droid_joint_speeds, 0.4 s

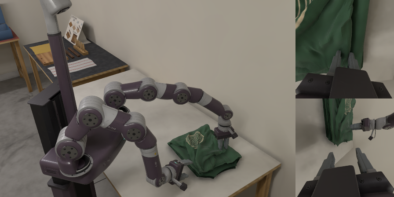R joints -24 37 70 66 -43 -60 -85, 432 118 153, 40 82 -42, 18 38 91, 60. L joints 25 86 6 36 0 52 96, 562 427 72, 1 0 -100, 85 53 1, 23. Torso joints 839. Base. Camera 664 -891 1137, -32 80 -50, 94 34 -6

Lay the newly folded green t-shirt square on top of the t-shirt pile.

[0.00, 0.00, 0.00, 0.00, 0.00, 0.00, 0.00, 0.36, 0.00, -0.03, 0.03, 0.04, 0.00, -0.03, 0.00, 0.89, 0.000, 0.000, 0.000, 0.000]
